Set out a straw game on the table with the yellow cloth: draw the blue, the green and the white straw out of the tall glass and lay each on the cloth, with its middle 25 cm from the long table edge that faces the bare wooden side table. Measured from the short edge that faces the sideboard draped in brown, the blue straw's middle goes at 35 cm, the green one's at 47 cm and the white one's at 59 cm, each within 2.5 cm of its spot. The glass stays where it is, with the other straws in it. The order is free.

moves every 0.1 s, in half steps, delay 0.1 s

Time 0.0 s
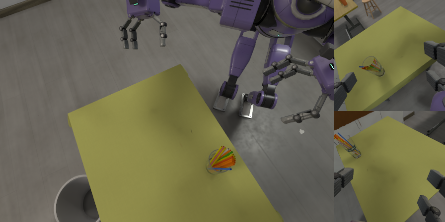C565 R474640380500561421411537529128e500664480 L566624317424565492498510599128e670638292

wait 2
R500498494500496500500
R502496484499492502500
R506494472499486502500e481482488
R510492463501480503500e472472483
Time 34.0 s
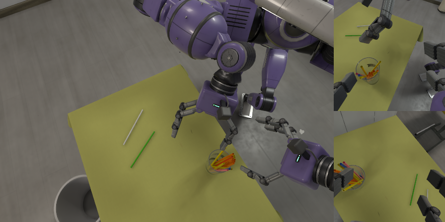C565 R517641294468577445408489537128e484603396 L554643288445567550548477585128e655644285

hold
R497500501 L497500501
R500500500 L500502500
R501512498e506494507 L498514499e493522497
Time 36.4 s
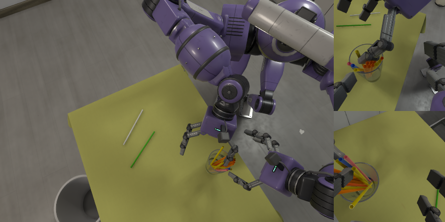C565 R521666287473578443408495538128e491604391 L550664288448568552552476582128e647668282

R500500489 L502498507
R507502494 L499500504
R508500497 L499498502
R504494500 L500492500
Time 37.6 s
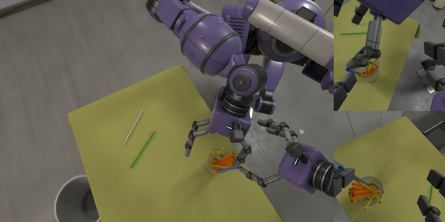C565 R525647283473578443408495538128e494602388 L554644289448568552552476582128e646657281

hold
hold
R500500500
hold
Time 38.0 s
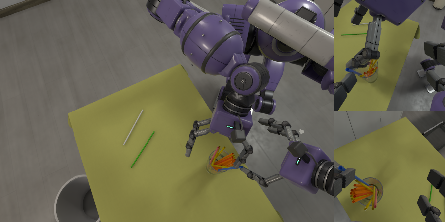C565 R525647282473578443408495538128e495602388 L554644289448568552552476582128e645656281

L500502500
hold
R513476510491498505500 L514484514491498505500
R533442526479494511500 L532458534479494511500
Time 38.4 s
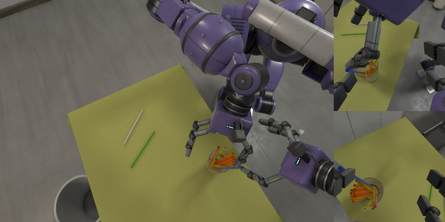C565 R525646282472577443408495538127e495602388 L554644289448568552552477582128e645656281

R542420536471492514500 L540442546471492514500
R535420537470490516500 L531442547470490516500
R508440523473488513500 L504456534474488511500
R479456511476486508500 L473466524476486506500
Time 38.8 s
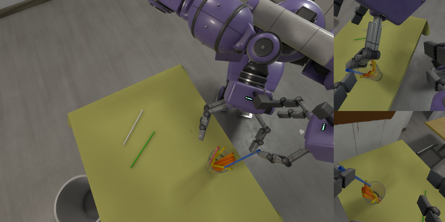C565 R533630290469560426406492532128e494600396 L561632298437571532546501589128e656652282

R445476509481488499500 L439478523481486499500
R424494513487490495500 L417492525486484492500
R414514522490492492500 L408508531489486489500
R416528529492492493500 L412522539493490491500
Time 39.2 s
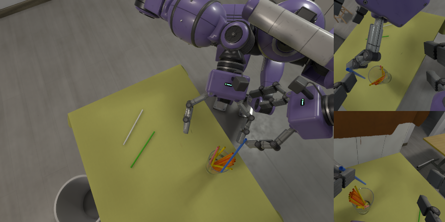C565 R520626292477550416403496525127e483612405 L548629304437576515536512593128e648642283

R420540535496494494500 L415536542494492493500
R423548537497496497500 L419544541496492494500
R428554536497498497500 L424550541498494495500
R430558537498498495500e479626541 L426554542497494497500
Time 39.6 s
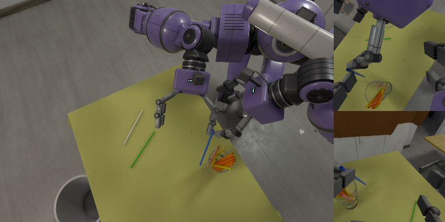C565 R503635300483547413402501520127e470639414 L529637313441580508530513594128e631638285

R432564536498498495500 L430560541495494496500
R435570535500496496500 L435564539496494494500
R447572520498496495500 L445566526496492494500
R461570502496496494500 L458568507494492493500
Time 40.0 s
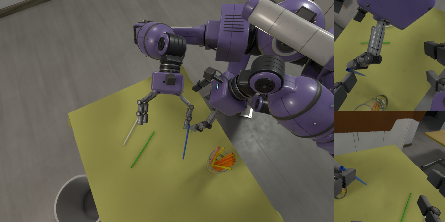C565 R488649308487546412402506517127e468667423 L514650321444583502526515595128e617639288

R471562469493496495500 L465562474491492494500
R469552436491496496500 L466552439491494496500
R468542417490498498500 L465544420491494496500
R469536410490498498500 L466538411488494497500
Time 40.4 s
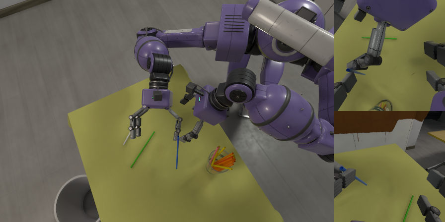C565 R481662299492541409401510513127e470680427 L506663313448585494521520596128e611643290

R469530410490498498500 L466534411488496497500
R468530412490500498500e490462460 L466532411490496498500
R470530417490500498500 L467532419492496499500
R472528424492498499500 L471532426492496499500
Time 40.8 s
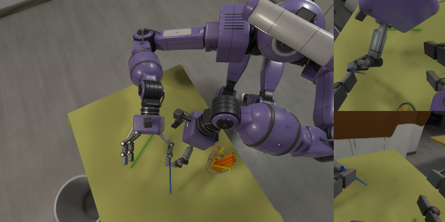C565 R474669280494535406401512511127e468673419 L498671294450586486518526595128e608646291

R477526444494498500500 L476528446492498499500
R483526467 L485528468494498500500
R493522491498500499500 L492524493
R498518506 L496520509499498502500
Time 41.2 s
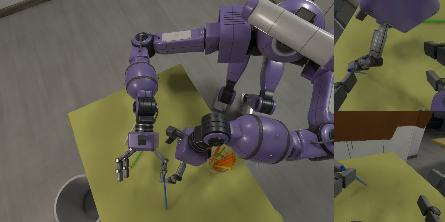C565 R470676269495531405401513509127e467671411 L494677284452585481517530594128e605648292

R502516518499498502500 L501520520501498503500
R502516522500498504500 L501518524501498503500
R503516525502498505500 L502520527501496503500
R503518525503498503500 L500520528502496501500
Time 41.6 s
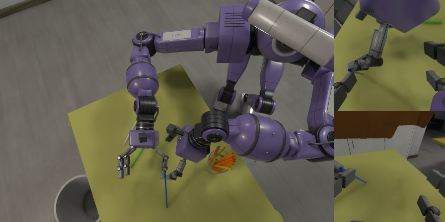C565 R470679273496531405401511508127e467673414 L494681289450585480514530594128e605651291

R501520526505494504500 L497520531504494500500
R496522526507492505500e501472526 L491520535507490498500
R492522527510488506500e500466522 L485522537507488498500
R491522524512486507500e500474515 L482522536510486497500
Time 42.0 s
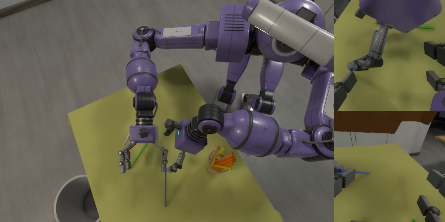C565 R470684279499535406400507504127e468672420 L493686296452585480508527596128e604653292

R489522522512486509500e500484515 L478524534510484497500
R486522518511486511500 L474522533511484498500
R483524515513484511500 L473522530511484498500
R482524512513484511500 L470522527511482498500
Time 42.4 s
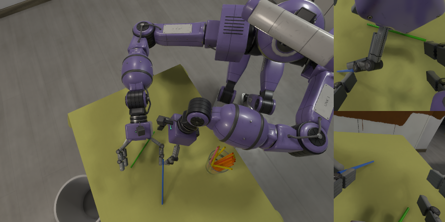C565 R467689284507543410400501493127e468668423 L488691303456588482496519598128e597655296

R480526512515484512500 L467524524513482499500
R479526509515484512500 L464526520515482500500
R481526505515484512500 L467526517515484500500
R483526504513486511500 L471524514514486501500
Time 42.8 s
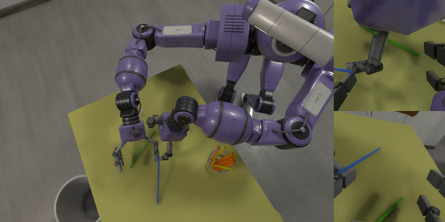C565 R463694286514553416402493480127e468669421 L481697308460590485482508598128e588657302

R486524503511490511500 L477522510512490503500
R488524504512494509500 L482520508510494502500
R490524505510496508500 L484520507510496502500
R492522503509496506500 L487518506510496502500
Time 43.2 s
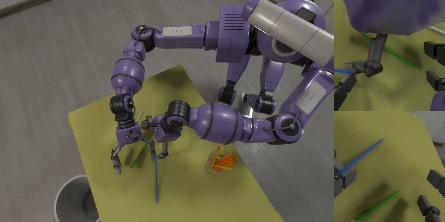C565 R460700287515561422405488472127e467667418 L476701311460591490475499597128e584660306

R493518502509496506500 L490516505506496500500
R494512500 L492510503504498501500
R492504499 L500504504
R484500496502500501500 L510502502502500501500
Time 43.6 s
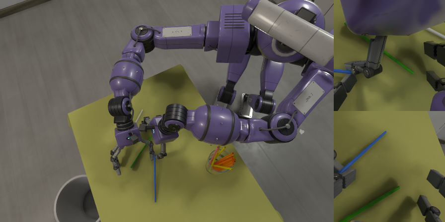C565 R458703287515565426406487469127e467666415 L474704311459591494473494596128e582662308

R477482493 L511488498
R473464492 L505468493
R473458492 L494460493
R479464494 L486466492
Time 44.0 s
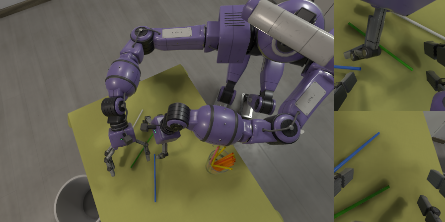C565 R453698286515566426406487469128e467665413 L476700311459591494473494596128e583661307

R483478495 L483490493
R487488495 L484512496
R493494497 L491526496
R498498499 L496528499
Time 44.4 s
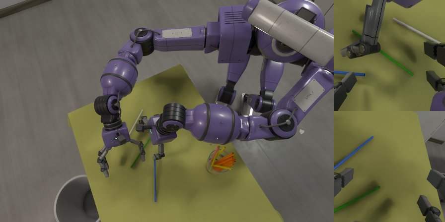C565 R450694285515566426406487469128e466664410 L472699310460591494473494596128e580658310

R500496500 L500526500
L500524500
L501516498
L500506500
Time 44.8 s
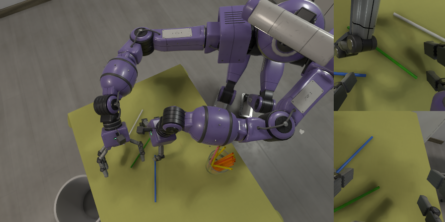C565 R450693285515566426406487469128e466664410 L472705309459591494473494596128e580662310

R500498500 L500500500
hold
hold
R496490505 L514480501
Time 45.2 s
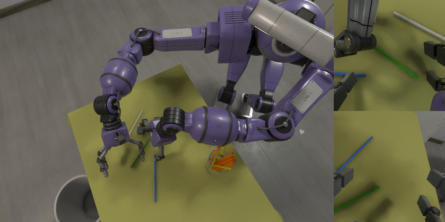C565 R450693285515566426406487469128e466664410 L472705309459591494473494596128e580662310

R492474514 L534454507
R489460523 L542430512
R484452530 L539422522
R477446538 L532414528
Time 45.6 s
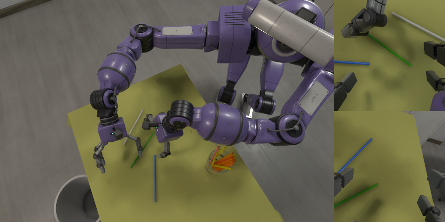C565 R448687288515565426406487469128e467661412 L479694311459591494473494596128e585659305

R473440547 L530408533
R471434553 L526406538
R467434556 L523406539
R468440554 L519412540
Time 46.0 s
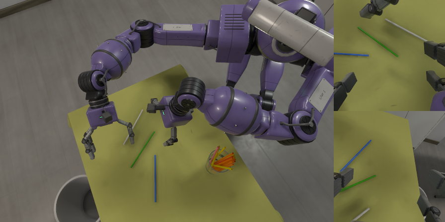C565 R442673299515565426406487469128e467659416 L485674319459591494473494596128e588648304

R471444551 L516420536
R481462533 L509448525
L505480510
R498500499
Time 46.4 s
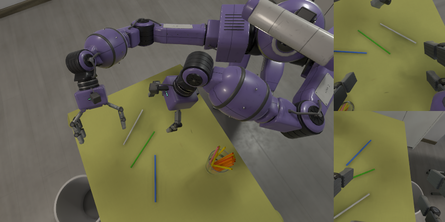C565 R437663308515565426406487469128e467660418 L488660325459591494473494596128e587638306

hold
hold
hold
R500500500 L498500499
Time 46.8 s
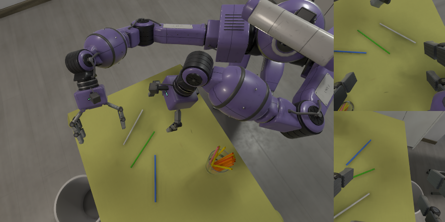C565 R437663308515566426406487469128e467659418 L488660325459591494473494596128e587638306

hold
R500500500
hold
hold
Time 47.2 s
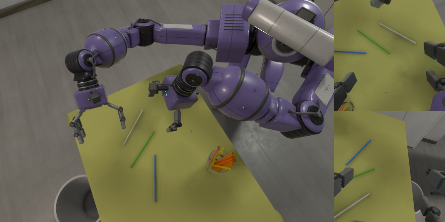C565 R437663308515566426406487469128e467659418 L488660325459591494473494596128e587638306

hold
hold
hold
hold
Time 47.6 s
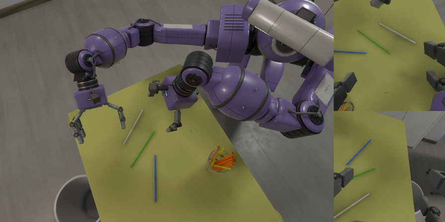C565 R437663308515566426406487469128e467659418 L488660325459591494473494596128e587638306

hold
